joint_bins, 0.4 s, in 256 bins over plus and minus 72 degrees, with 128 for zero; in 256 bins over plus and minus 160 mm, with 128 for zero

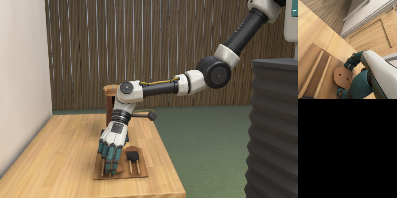R joints 29 11 55 48 -65 -88, 552 -237 24, 22 -4 -98, 39 92 5, 57, tips 15 11 124, 24 82 125, 6 83 125, -10 40 66, -22 39 60. Torso joints 448. Base. Camera 731 650 420, -31 -93 -20, -95 32 0

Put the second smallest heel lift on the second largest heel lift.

128 128 128 128 128 128 111 128 133 128 128 121 128 128 121 128 128 128 128 128 128 128 128 128 128 128
